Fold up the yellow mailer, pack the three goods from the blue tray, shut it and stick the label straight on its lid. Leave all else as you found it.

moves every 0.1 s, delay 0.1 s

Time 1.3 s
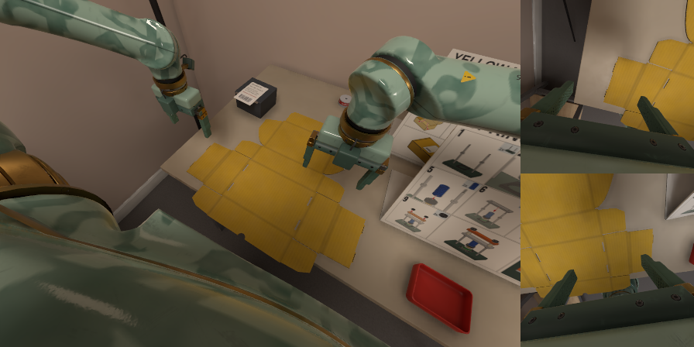C559 R539591304500600501588501453110e600531265 L449603349500600499589500454110e398511315 E528558

hold
E490498
E465495
E432490
E404485
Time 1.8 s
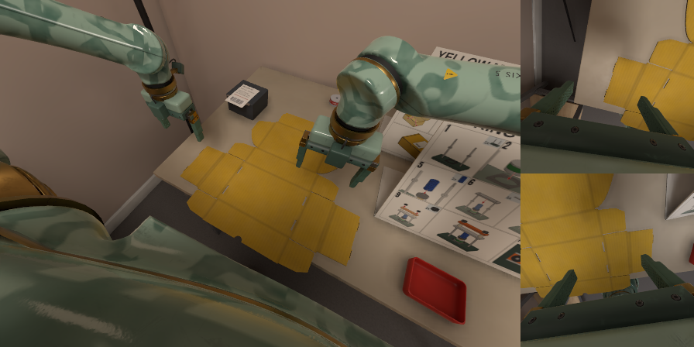C558 R533591307500600501592501461110e597531272 L440604345500600499592500461110e391511306 E524558

E390483
E396484
E420488
hold
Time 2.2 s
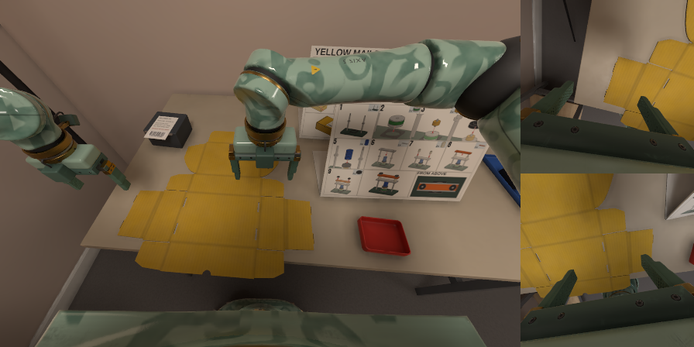C554 R497593313499600500600501504110e570532309 L397605306500600499600500505110e370513251 E498554

hold
hold
hold
hold
hold
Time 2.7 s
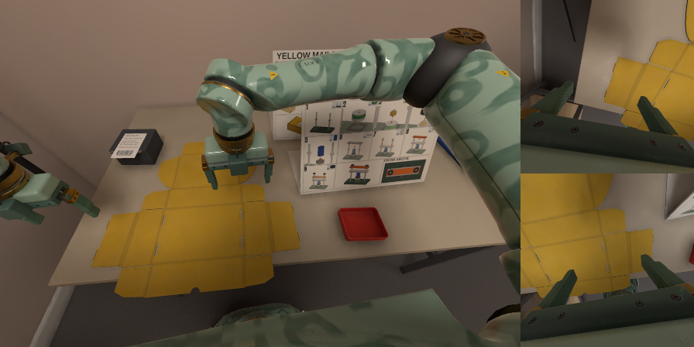C553 R488593312499600500599501515110e561533316 L389605294500600499599500516110e369513236 E491553

hold
B499501500
B496505499
R500499499 L500499499 B492511497
B487518495
B483524493
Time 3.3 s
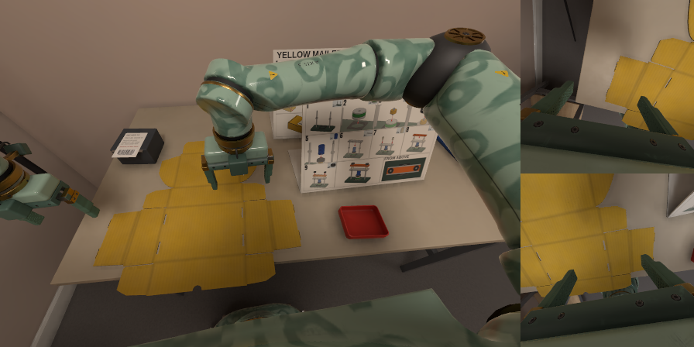C553 R488593311499600500599501515110e559532315 L389605294500600499599500516110e367513235 E491553

B480528492
B477532491
B475534491
B475535491
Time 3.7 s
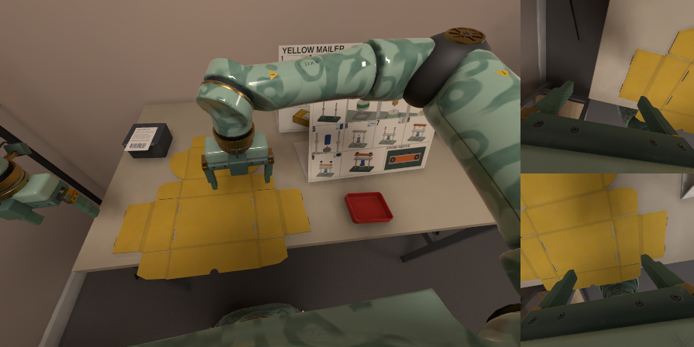C553 R488593311499600500599501515110e560532316 L389605294500600499599500516110e368513236 E491553

B475534491
B476532491
B479529492
B483524494
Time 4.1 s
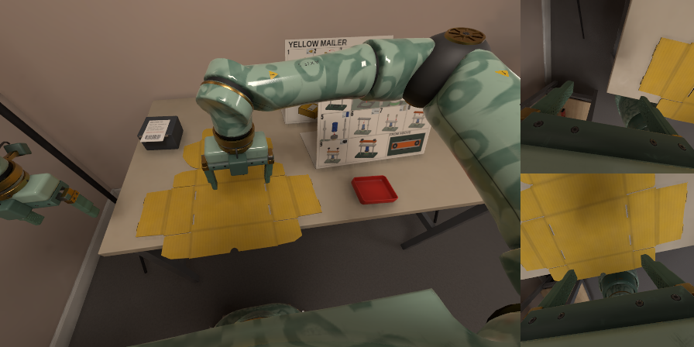C553 R488593312499600500599501515110e561533317 L389605294501600499599500516110e369513236 E491553

B487518495
L501500501 B491512496
B496506498
hold
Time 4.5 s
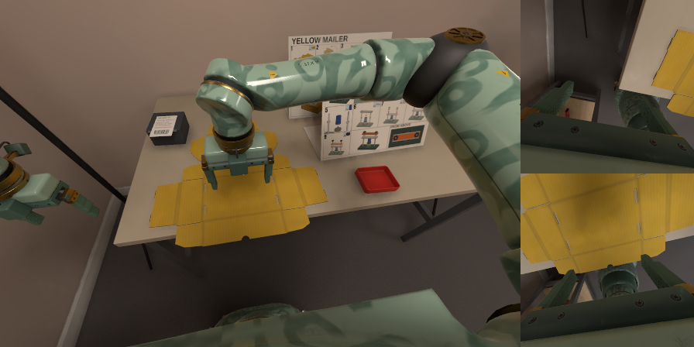C553 R488593312500600500599500515110e561532317 L390605294501600499599499516110e369513236 E491553

hold
hold
hold
hold
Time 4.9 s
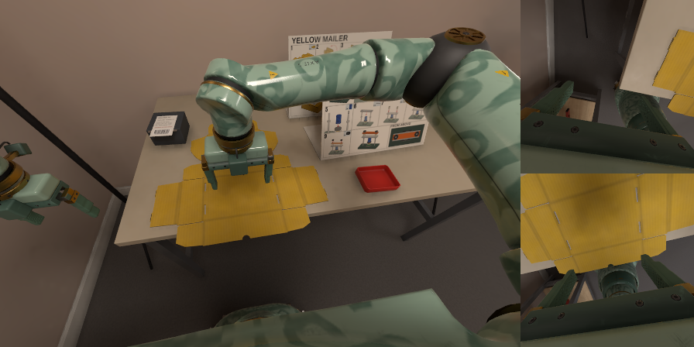C553 R488593312499600500599501515110e561532316 L389605294500600499599500516110e369513236 E491553

hold
hold
R500500499
R498500497499502501500
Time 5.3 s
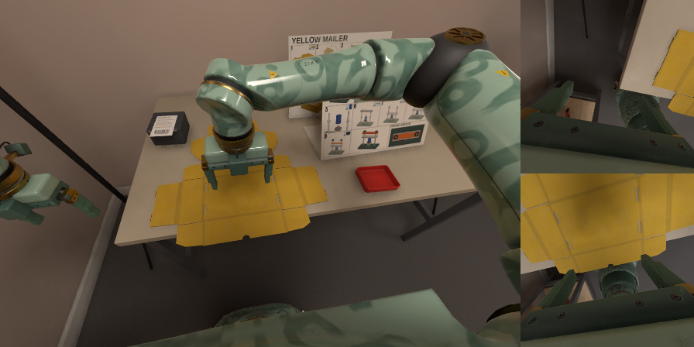C553 R488593312499600500599501515110e561532316 L389605294500600499599500516110e369513236 E491553

R496501495497504503500e501501500
R494502493495506504500e502500500
R492502491493508505500e502502500
R489502488491510507500e503503500
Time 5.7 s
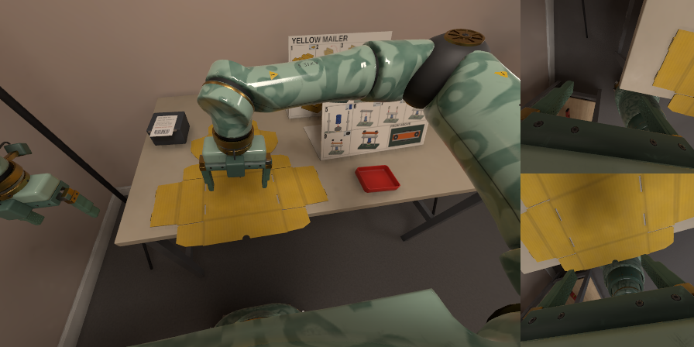C553 R486594309495600495600506508110e561533316 L389605294500600499599500516110e369513236 E491553

R486501486489513508500e504503500
R483500484487516509500e504505500
R480497483485519510500e505506500
R478495482481522510500e506506500
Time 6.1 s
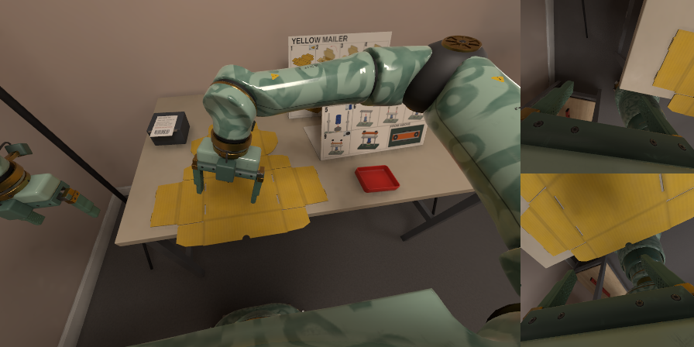C553 R479594303480596480597517485110e562535317 L389606294500600499599500516110e369513236 E491553

R475492482478525510500e507507500
R472487484475529511500e507507500
R470482488471532510500e508508500
R469478494468534509500e508509500
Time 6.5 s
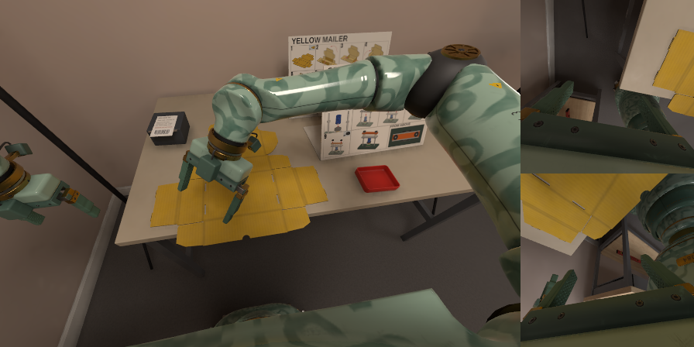C553 R468590296455581462580517442110e564537317 L389606294500600499599500516110e369513236 E491553

R468475501464537509500e509509500
R469472510461539508500e510510499
R472471522457541507500e509510499
R475472533453543507500e511510498
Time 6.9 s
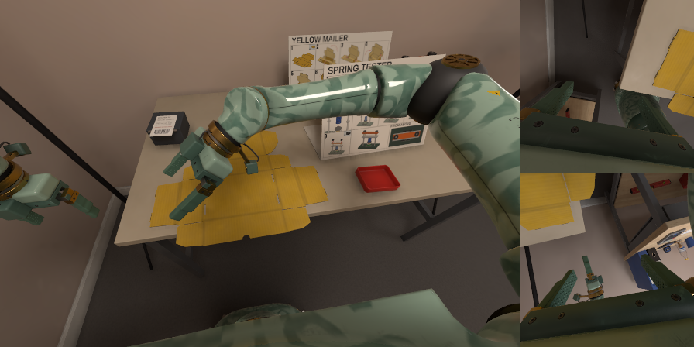C553 R454578298424551459536479409110e567540316 L389605294501600499599500516110e369513236 E491553

R481476544450544507500e510511498
R488479555448544507500
R496486562446545508500
R505491565444544510500
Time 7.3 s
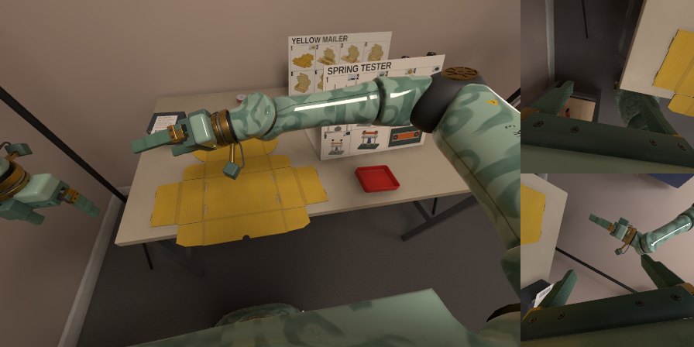C553 R447569319403522490487418445110e571544316 L389605294500600499599500516110e369513236 E491553

R513497564443543512500
R518503557445541513500e504507499
R521508548446539513500e501503500
R522511538448536514500e500503500
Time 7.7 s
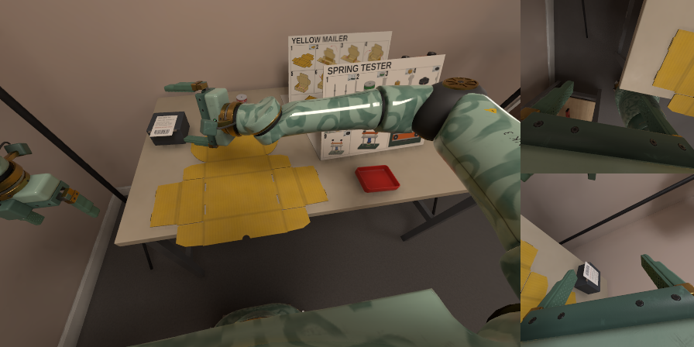C553 R452568345408517536496406535110e573547315 L389605294500600499599500516110e369513236 E491553

R523514526450534514500e500504499
R523517516451533513500e499503500
R522519506453531511500e498501500
R521521497456529509500e498501500
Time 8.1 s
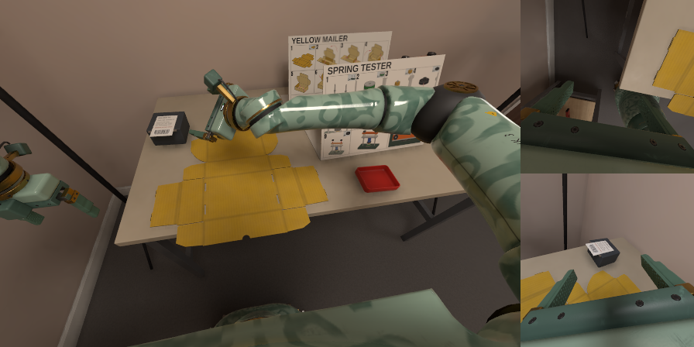C553 R462575355427538557541458581110e573548315 L389605294500600499599500516110e369513236 E491553

R521521489457528507500
R521522483460527504500
R521520480464526501500e498501501
R523518479467523499500e499503500
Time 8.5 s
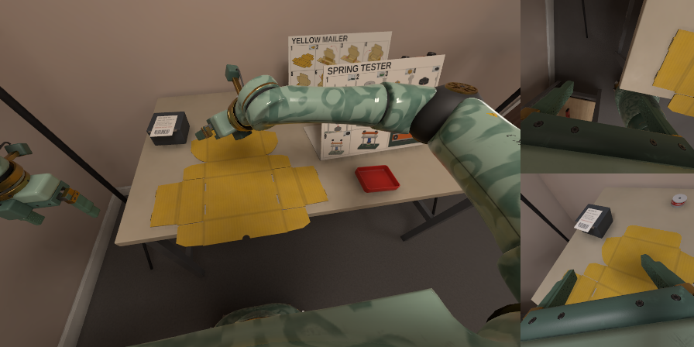C553 R472586350448570548578516561110e573549315 L389605294500600499599500516110e369513236 E491553

R526517480470521496500e500502500
R530515485475519492500e501502499
R534516490478516489500e502503499
R539515496481512488500e506504498
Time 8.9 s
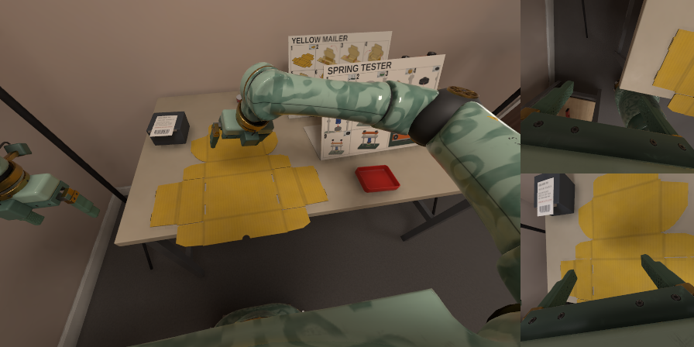C553 R483593344464588532592526531110e574550315 L389605294501600499599500516110e369513236 E491553

R543515502484509487500e507504498
R544514506487505486500e507504498
R543512508489502487500e507504498
R540511509490500489500e507504498
